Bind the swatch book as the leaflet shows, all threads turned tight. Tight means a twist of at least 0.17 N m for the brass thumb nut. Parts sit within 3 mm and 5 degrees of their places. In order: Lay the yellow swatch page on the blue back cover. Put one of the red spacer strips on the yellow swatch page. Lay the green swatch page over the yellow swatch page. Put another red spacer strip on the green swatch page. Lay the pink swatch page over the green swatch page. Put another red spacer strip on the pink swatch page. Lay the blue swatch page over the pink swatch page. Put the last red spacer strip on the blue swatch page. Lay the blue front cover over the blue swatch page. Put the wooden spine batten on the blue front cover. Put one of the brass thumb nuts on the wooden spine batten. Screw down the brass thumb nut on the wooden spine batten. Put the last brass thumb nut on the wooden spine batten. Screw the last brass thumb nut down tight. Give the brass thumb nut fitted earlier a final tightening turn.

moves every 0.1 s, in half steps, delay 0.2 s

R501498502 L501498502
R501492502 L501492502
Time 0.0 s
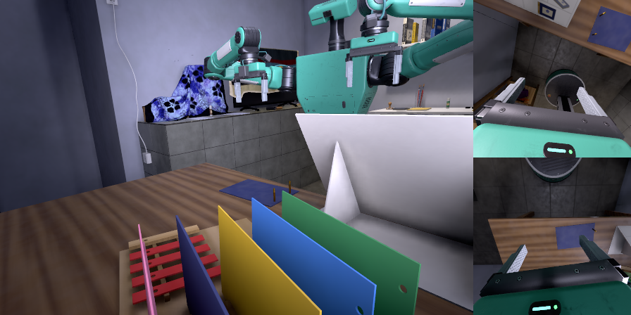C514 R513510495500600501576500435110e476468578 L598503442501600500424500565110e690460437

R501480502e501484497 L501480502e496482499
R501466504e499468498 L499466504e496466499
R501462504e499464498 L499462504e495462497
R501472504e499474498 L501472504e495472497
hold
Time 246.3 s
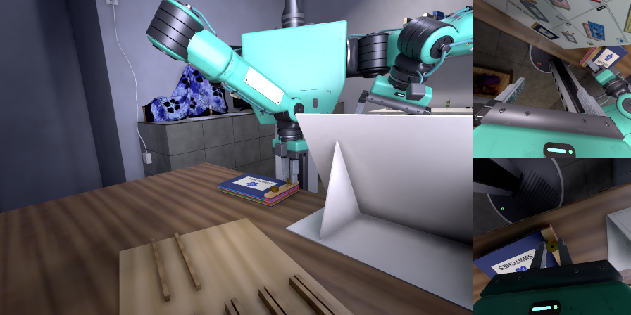C514 R538571442500600500544500410024e469468402 L587533406488589545415468541110e683472400

R499500503500572500500
R499500503500546500500
R499500503500534500500
R499500503500534500500
R499500503500534500500
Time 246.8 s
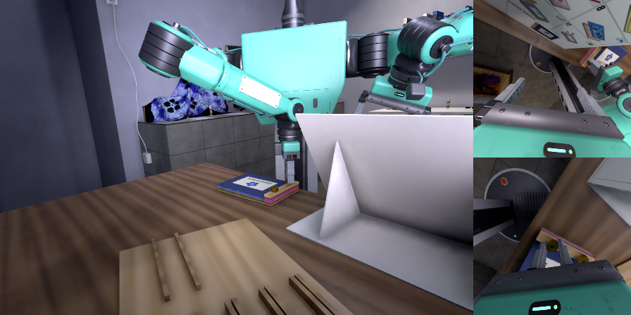C514 R538571442500600500487500401023e464477403 L587532406488589545415468541110e683472400

R499500503500536500500
R499500503500558500500e487524504
R499500503499584498500
R499500503499596498500
R499500503499594498500e476546512
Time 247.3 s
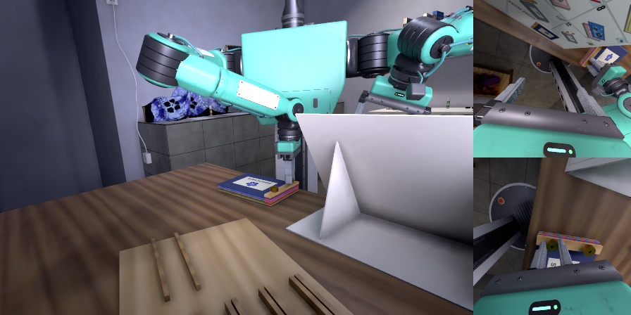C514 R538571442500600500454500411023e462481403 L586533406488589545415468541110e683472400

R499500503500572500500
R499500503502548499500
R501500502501536497500
R501500502499534498500
R501500502499532498500
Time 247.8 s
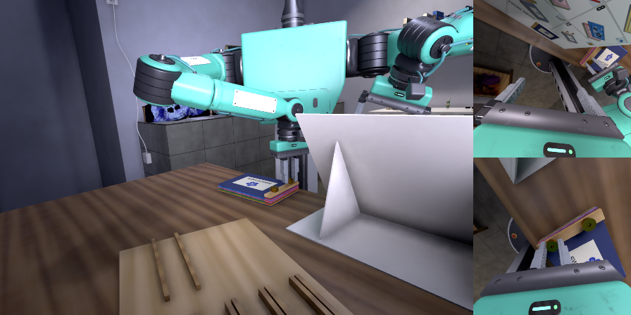C514 R538571442500600500406500466023e456492406 L586533406488589545415468542110e683472400

R501500504500536500500e493518504
R501500502499560498500
R501500502499580498500e483538514
R499500503499568498500
R501500502499548498500
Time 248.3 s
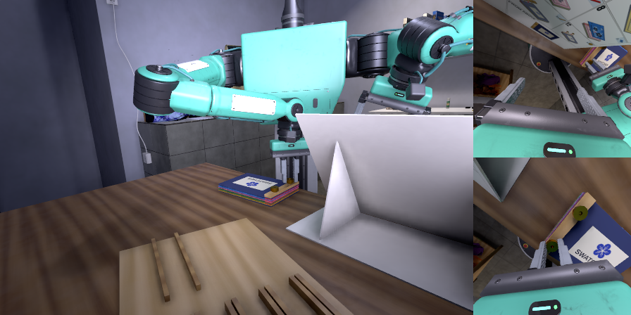C514 R538571442500600500400500509023e454499408 L587533406488589545415468541110e683472400

R501500502499536498500
R501500502499532498500
R499500503499532498500
R501500502499534498500e492512507
R501500502499544498500
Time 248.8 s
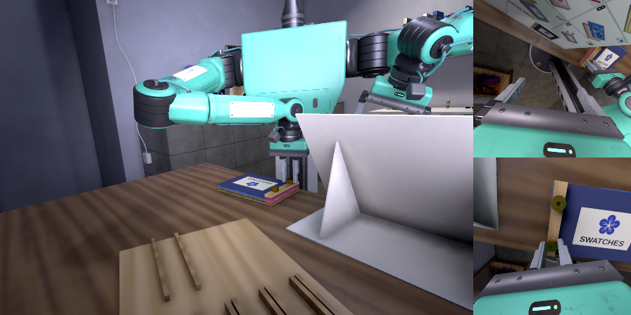C514 R538571442499600500413500549023e452505410 L586532406488589545415468541110e683472400

R501500502500546500510
R499500503500510500500
R498498501500468500500
R498498501499454498500e499472492
R501498502499460498500
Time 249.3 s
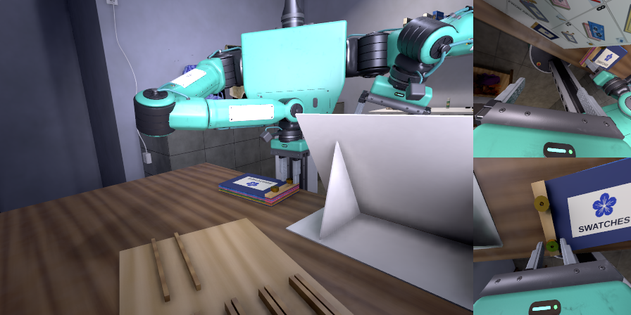C514 R538571442499600500425499566033e452507411 L586533406488589545415468542110e683472400

R499498503500466500500
R499498503500468500500
R499498503500468500500
R499498503500462500500e508478493
R501498502498440501500
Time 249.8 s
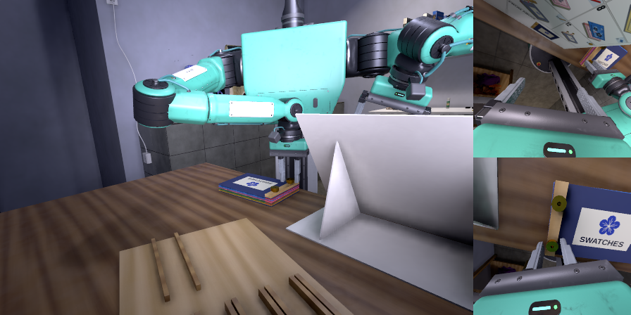C514 R538571442500600500407500537033e452502409 L586532406488589545415468541110e683472400

R501498502498416501500e516454484
R499498503500404500500
R499498503501400502500e519448486
R499500503501400502500
R499498503500402500500e520448490
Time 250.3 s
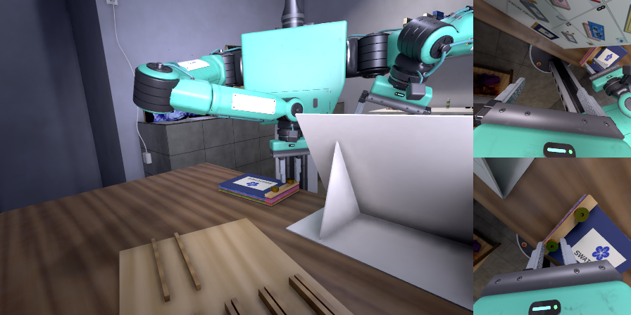C514 R538571442500600500404500470033e457491406 L587532406488589545415468542110e683472400

R499498503500402500500
R499498503498400501500e524448490
R499500504500400500500
R499500503500402500500
R501498502500400500500e528450495
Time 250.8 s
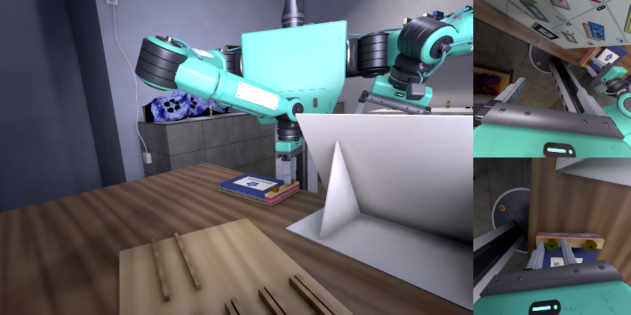C514 R538571442500600500457500410033e462480403 L586533406488589545415468541110e683472400

R499498503501404502500
R499498503501418502500
R499500503500440500485e519470500
R499500503499488498500
R499500503500536500500
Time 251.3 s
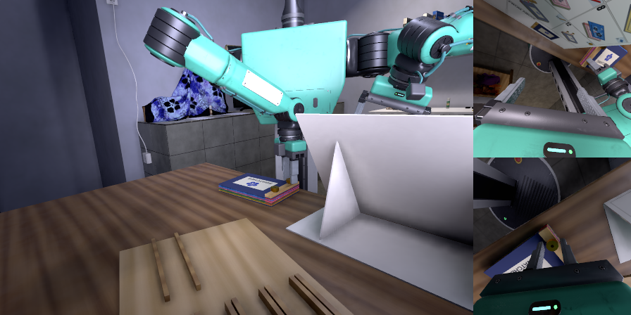C514 R538571442500600500546500411033e470467402 L587533406488589545415468542110e683472400

R499498503500572500500
R499500503499592498500e470544503
R498500501499598498492
R498500501500594500500
R499500503500572500500
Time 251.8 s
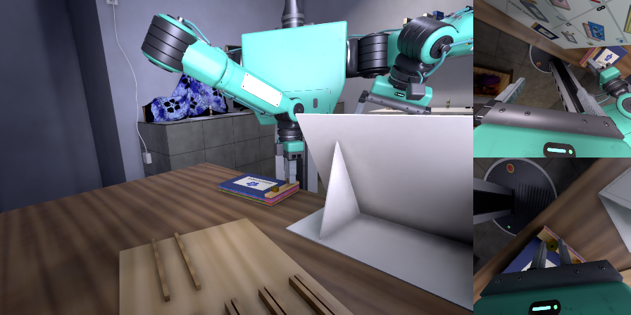C514 R538571442500600500499500400024e465476402 L586532406488589545415468541110e683473400

R499500503500548500500
R499500503499536498500e489512504
R499500503499532498500
R499500503500532500500
R499500503500538500500
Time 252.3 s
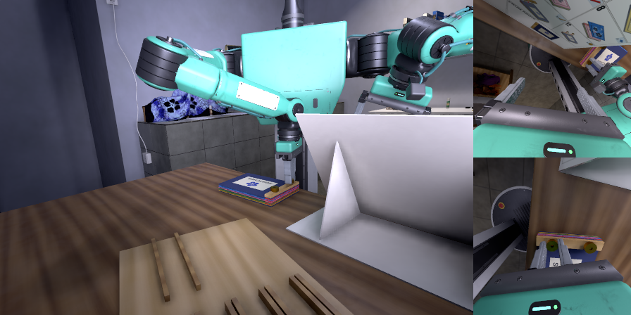C514 R538571442500600500450500413023e461482403 L586532406488589545415468541110e683472400

R499500503500560500500
R499500503499584498500e478542511
R499500503499596498500
R499500503501594497500
R499500503502572499500e483536512
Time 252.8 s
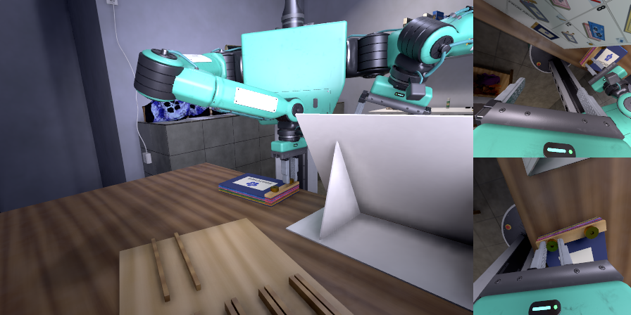C514 R538571442500600499410500456023e457492406 L586532406488589545415468541110e683472400

R499500503500548500500
R499500503500536500500
R499500503500532500500
R499500503500532500500
R499500503499538498500e490514507
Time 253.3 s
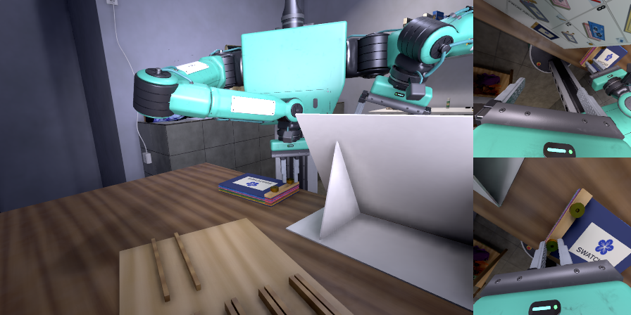C514 R538571442500600500400500508023e454499408 L586533406488589545415468541110e683473400

R499500503499560498500
R499500503500582500500
R499500503499580498500e487542519
R501500502499558498510
R501500502502512499500
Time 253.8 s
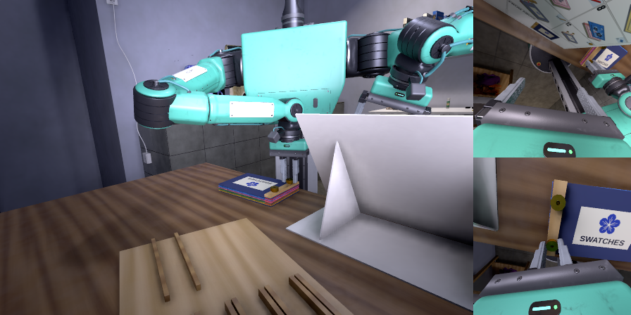C514 R538571442499600500415500552023e452506410 L586533406488589545415468541110e683472400

R499500503500464500500
R498498501500428500500e505456484
R501496502500408500500
R501496502500402500500
R499498504500402500500e515446483
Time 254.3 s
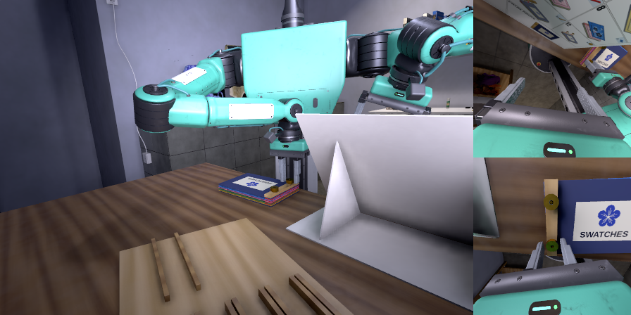C514 R538571442500600500409500542033e453502409 L586533406488589545415468541110e683472400

R499498503498400501500
R499498503498400501500
R499498503500402500500
R499498503501400502500e521446487
R499500503501400502500
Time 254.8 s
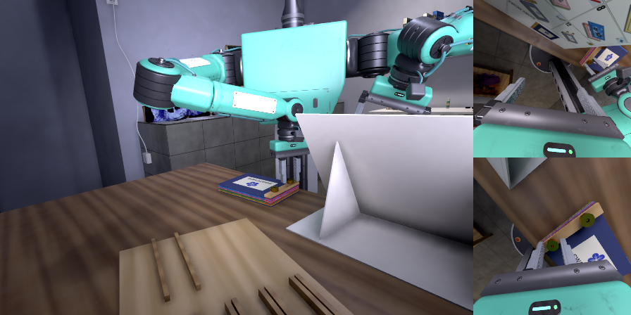C514 R538571442500600500411500454033e458489405 L587533406488589545415468541110e683472400

R501500502500402500500
R501498502500400500500e523452493
R499498503500402500500
R499498503500400500500e532446496
R499500503500404500500
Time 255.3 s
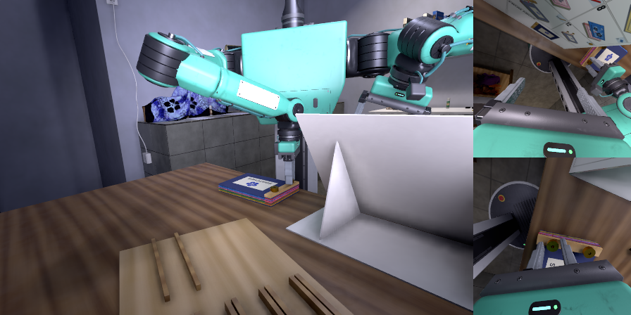C514 R538571442500600500483500401033e465476402 L586532406488589545415468542110e683472400

R499498503500418500500
R499498503500436500500
R499498503498462501500
R499500503
hold
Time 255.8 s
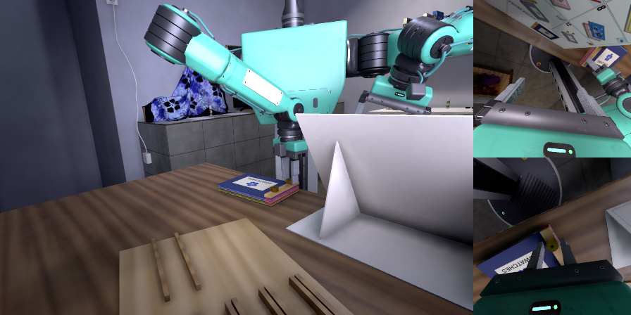C514 R538571442500600500553500415033e471467402 L586532406488589545415468541110e683472400

hold
R499498503500526500485e492508501
R499498503502552499500
R499500503502576499500e473532502
R499500503499590498500
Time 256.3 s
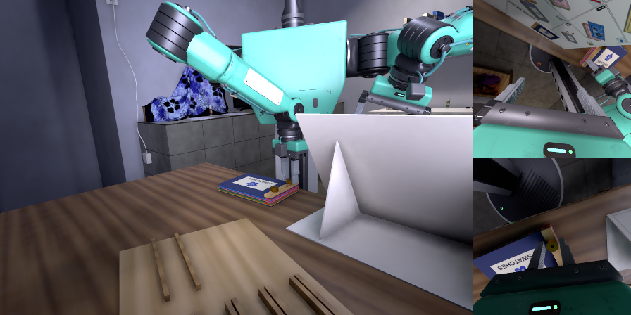C514 R538571442500600500545500411023e469469402 L587533406488589545415468542110e683472400

R499500503499598498494
R499500503500600500500e468550506
R499502503500600500500
R499502503499598498500e471548509
R499502503499600498500
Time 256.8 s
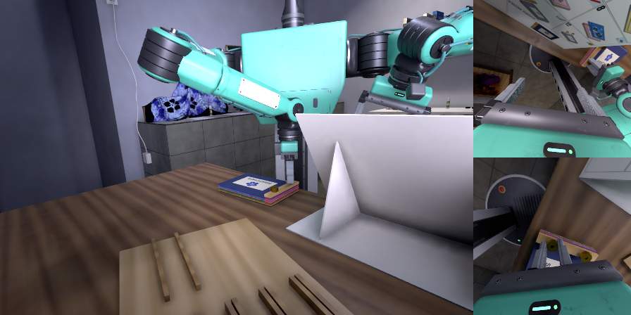C514 R538571442500600500463500407022e462482403 L586532406488589545415468541110e683472400

R499502503501598497500
R499502503501598497500e473548515
R499502503501596497500
R499502504500574500500
R499502504499548498500
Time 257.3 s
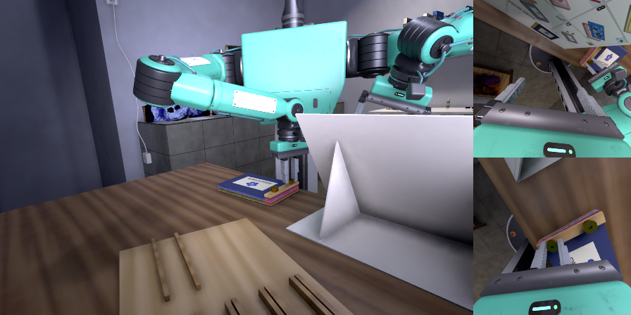C514 R538571441500600500404500472022e455494407 L586532406488589545415468542110e683472400

R501500504499534498500
R501500502502532499500e491512505
R499500503502532499500
R499500503499536498500
R499500503499560498500
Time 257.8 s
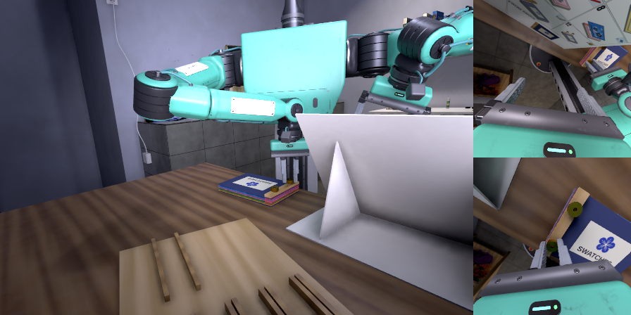C514 R538571442500600500401500511022e454499408 L586533406488589545415468542110e683472400

R501500502499582498500e486542517
R501500502499580498500
R501500502499560498512
R501500502499512498500
R501500502500464500500e501478491
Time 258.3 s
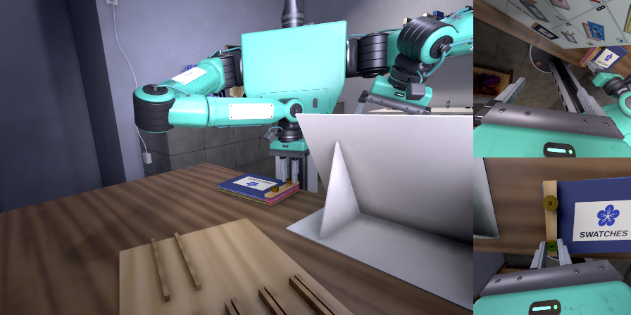C514 R538571442499600500426500567022e451509412 L586532406488589545415468542110e683472400

R501498502500428500500
R501498502500410500500e513450481
R499498503498402501500
R499496503498400501500
R499496503500400500500e514446485
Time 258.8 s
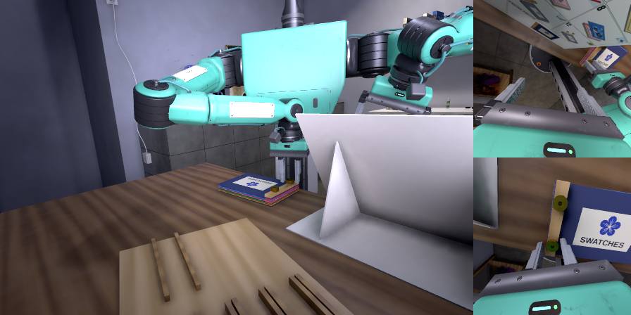C514 R538571442500600500403500524034e454500408 L586533406488589545415468541110e683472400

R499498503501402502500
R499500503500402500500e519448488
R499500503500400500500
R499498503500400500500
R499498503501402502500e524450490
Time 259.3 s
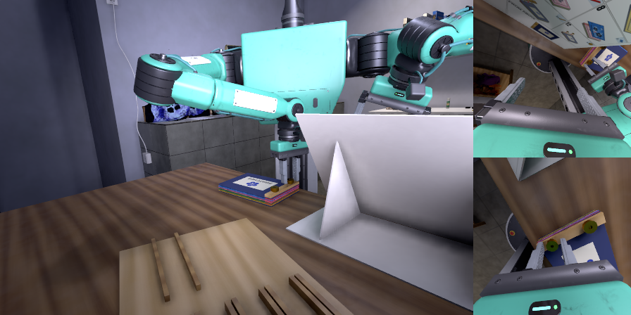C514 R538571442500600500422500438034e459486404 L587533406488589545415468542110e683472400

R501498502500402500500 Le495494497
R501498502500400500500
R499498504498400501500e527450493
R499500503498404501500
R499500503500418500500
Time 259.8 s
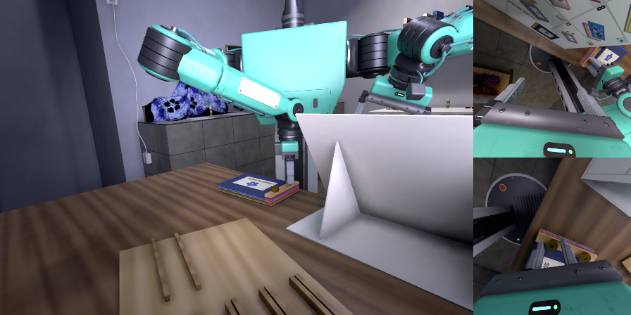C514 R538571442500600500502500400034e466473402 L586532406488589545415468542110e683471400

R499500503501440502484
R499498503500488500500e509490501
R499498503500536500500
R499500503500572500500
R499500503499590498500
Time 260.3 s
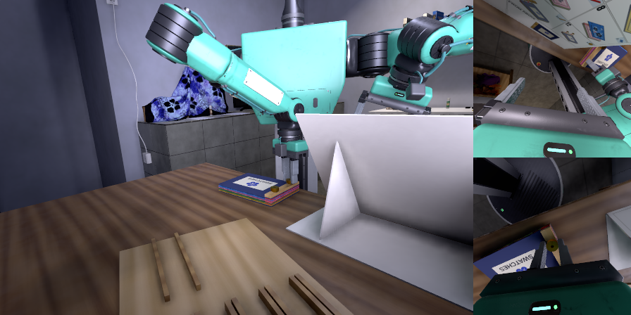C514 R538571442500600500545500411024e469469402 L587533406488589545415468542110e683472400

R499500503499598498492e466546505
R499500503499600498500
R499502503502600499500
R499502503501600497500e468548510
R499502503499600498500
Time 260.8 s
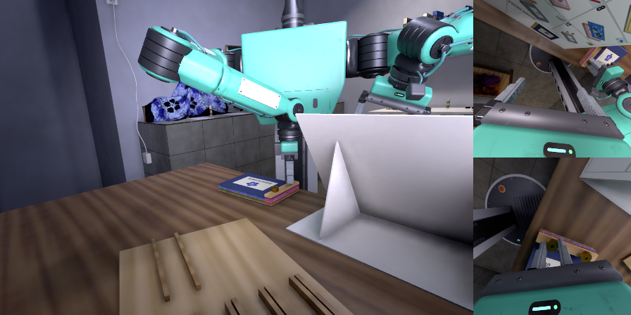C514 R538571442500600500472499404023e463479403 L586533406488589545415468541110e683472400

R499502503500598500500
R499502503502600499500e475550514
R499502503499600498500
R499502503499600498500
R499500503499598498500e479554519
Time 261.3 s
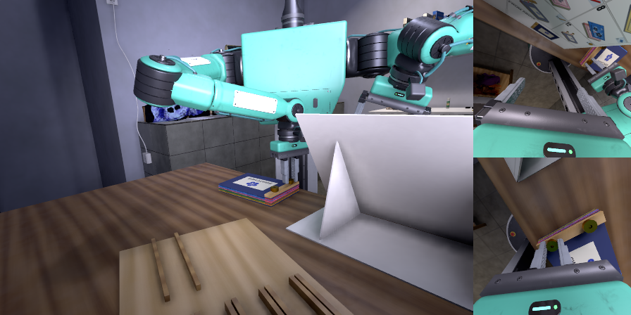C514 R538571442499600500404499473023e456495407 L586532406488589545415468542110e683471400

R499500503501598497500
R499500503501592497500e481546521
R499500503499568498500
R501500502499538498500
R501500502499522498504
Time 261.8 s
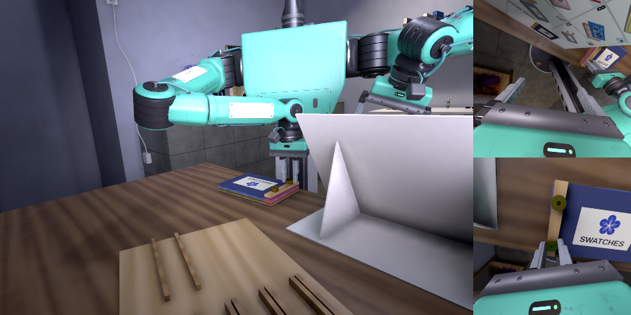C514 R538571442500600500417500556023e451507411 L586533406488589545415468541110e683472400

R501500502500520500500
R501500502500520500500
R501500502499514498510
R501500502499486498500
R499498503500454500500e505468488
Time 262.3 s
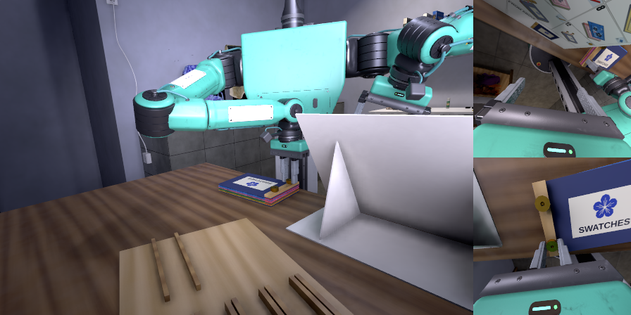C514 R538571442500600500431500573033e451510413 L586532406488589545415468542110e683472400

R499498503499426503500
R501498502498410501500
R501498502500402500500e511448482
R499496503500402500500
R499498503500400500500
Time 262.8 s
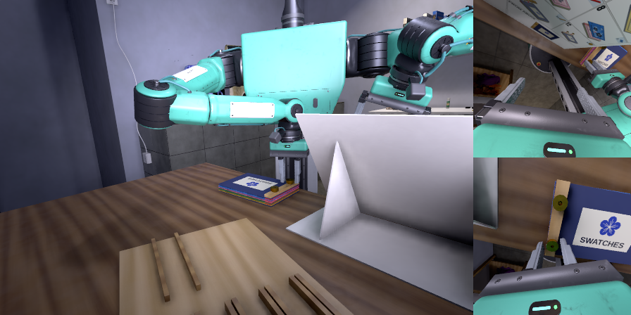C514 R538571442500600500403500525033e454500408 L587533406488589545415468541110e683471400

R499498503501400502500e518446484
R499498503499400503500
R499498503498402501500
R499500504500402500500e518454490
R499500503500400500500
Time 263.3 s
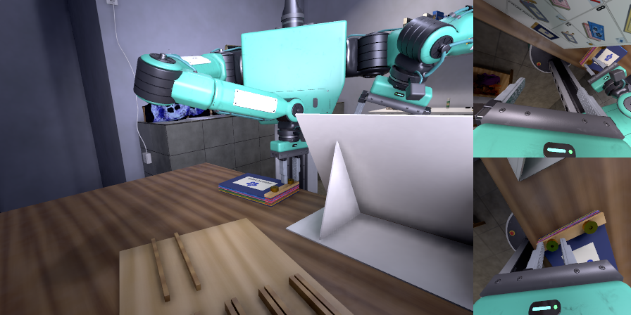C514 R538571442499600500422499438033e459487404 L587533406488589545415468542110e683471400

R501498502500400500500e527444492
R499498503501402502500
R499498503501402502500
R499500503500402500500e527456498
R499500503500416500500
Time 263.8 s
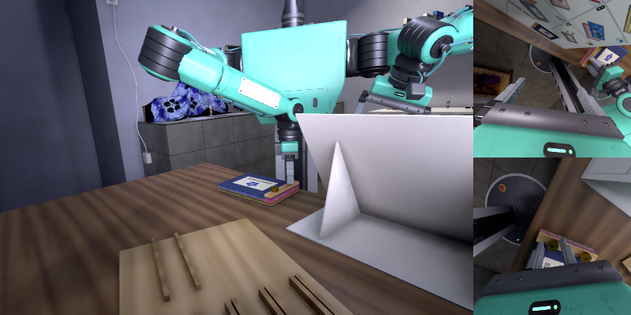C514 R538571442500600500492500400033e465476402 L586532406488589545415468542110e683471400

R499498503500436500500
R501498502500464500500
hold
hold
hold
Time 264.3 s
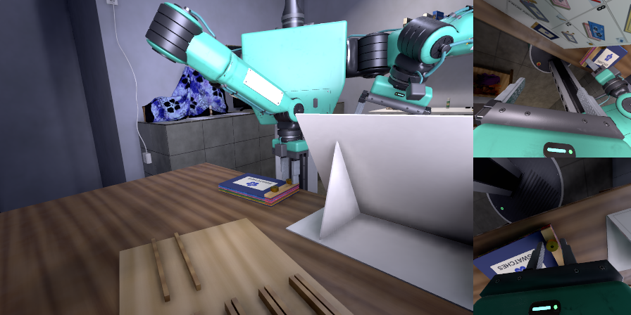C514 R538571442500600500555500417033e471467402 L586532406488589545415468541110e683472400

R499498503500524500485
R499498503500552500500e484520501
R498500501499576498500
R498500501499590498500
R499500503499598498500e468550506
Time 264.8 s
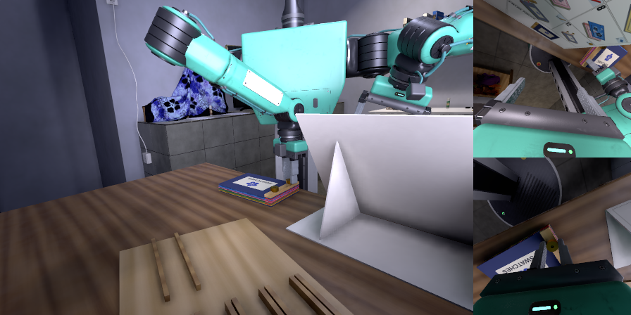C514 R538571442500600500539500408024e469470402 L587532406488589545415468542110e683472400

R499502503500598500492
R499502503500598500500e473546507
R499502503499600498500
R499502503499600498500
R499502504501594497500e475546512
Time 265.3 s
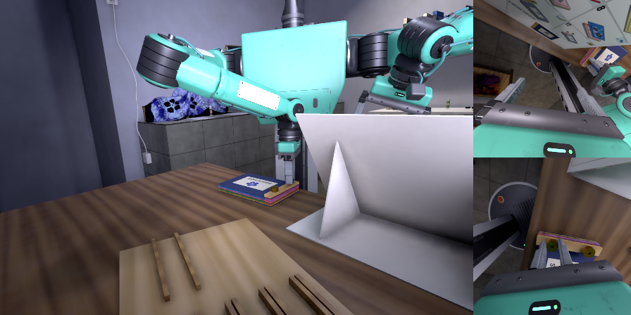C514 R538571441499600500447499415023e460485404 L587533406488589545415468541110e683472400

R499502504502572499500
R499502504500548500500
R499502504500536500504
R499502504500532500500
R499502504500532500500
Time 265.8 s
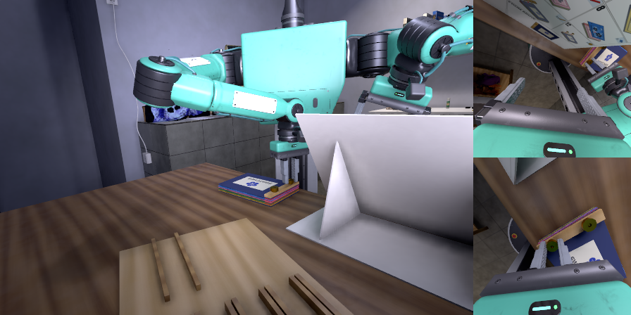C514 R538571441500600500407499463023e457492406 L586533406488589545415468542110e683471400

R499502504499538498500
R499502504501560497500e485532513
R499502503501582497500
R501502502500596500500e482548516
R499500503500596500504
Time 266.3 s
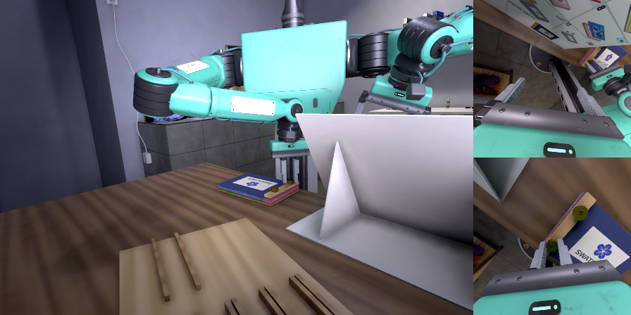C514 R538571442500600500400500510023e453501409 L586533406488589545415468541110e683472400

R501500502499582498500
R501500502499562498511
hold
R501500502499498498500e497492499
R499500503500482500500
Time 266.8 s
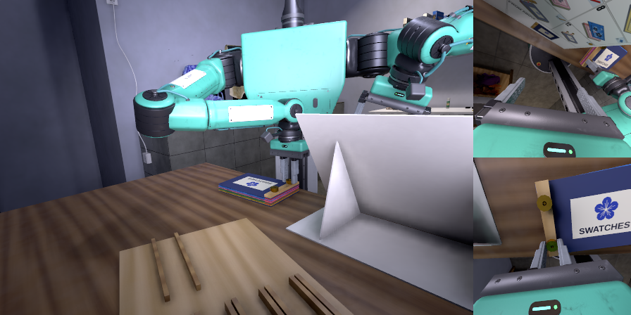C514 R538571442499600500431500572033e451511413 L586532406488589545415468542110e683472400

R499498503500478500500
R499498503500480500500
R499498503500474500500
R499498503500448500500
R499498503500418500500e507454483
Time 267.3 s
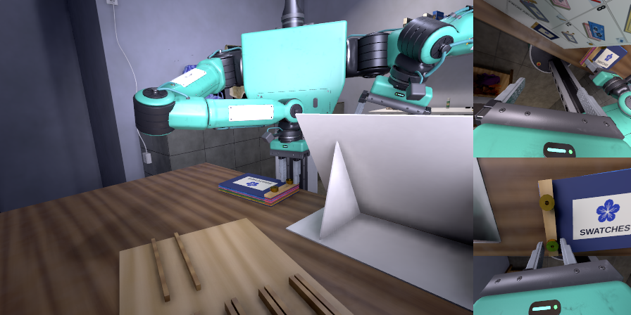C514 R538571442500600500421500561033e452507411 L586533406488589545415468541110e683471400

R501498502500404500500
R501498502500402500500
R499498503498400501500e518448484
R499498503498402501500
R499498503501400502500
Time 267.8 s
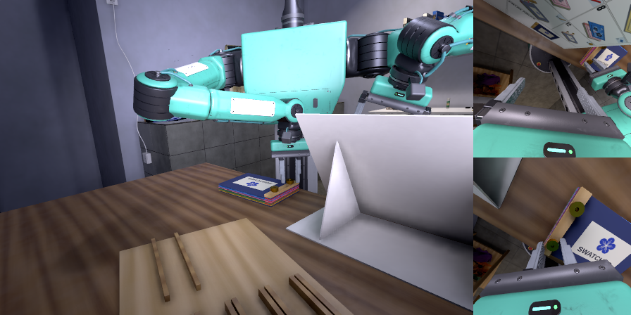C514 R538571442500600500401500488033e455495407 L587533406488588545415468541110e683472400

R499498503501402502500e521446487
R499498503500402500500
R501498502500400500500
R501500504500400500500e525450494
R499500503500400500500
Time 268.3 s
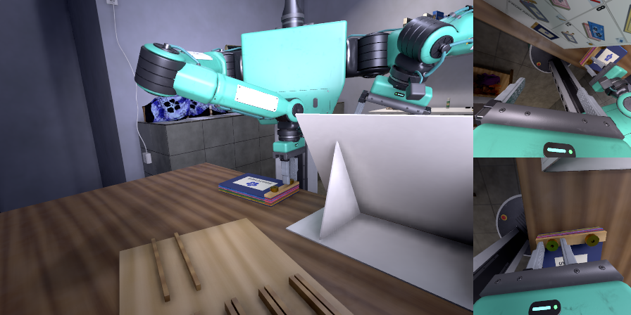C514 R538571442500600500449500414033e461482403 L587532406488589545415468542110e683471400

R499498503500402500500
R499498503498404501500e528450495
R499500503498418501500
R499500503501440502485
R499498503500490500500
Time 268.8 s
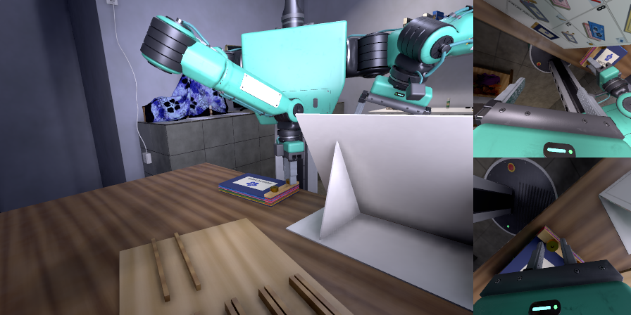C514 R538571442500600500528500404033e468471402 L586532406488589545415468541110e683471400

R499498503500536500500
R499498503500572500500e475534502
R499500503499592498500
R499500503499598498492e468546506
R499500503499598498500
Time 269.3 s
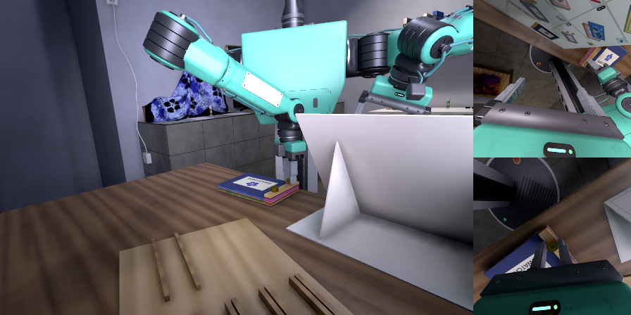C514 R538571442499600500526500403024e468472402 L586532406488589545415468541110e683471400

R499500503501600497500
R499500503501600497500e470548512
R499502503499598498500
R499502503500594500500
R499500503502572499500
